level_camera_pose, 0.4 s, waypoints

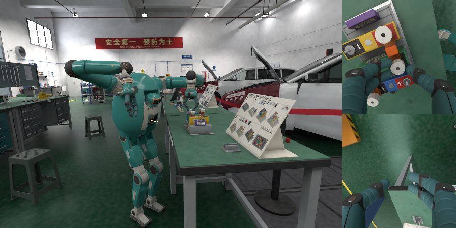R -200 172 920, 13 95 -29, 12 28 95, 31, tips 0 -25 146, 12 24 147, -12 24 147. L 138 227 1322, -1 100 0, -94 -1 35, 25, tips 0 22 145, 12 -20 146, -12 -20 146. Base. Camera 378, 0 19 98, 100 3 0
R450543480513595471512528595031t500500500i500500500m500500500 L535557580499600500406499535025t500500500i500500500m500500500 B500500500

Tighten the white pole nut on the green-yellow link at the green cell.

Rm500501500 L535557580499600500417499443027t500501500i500499500m500499500
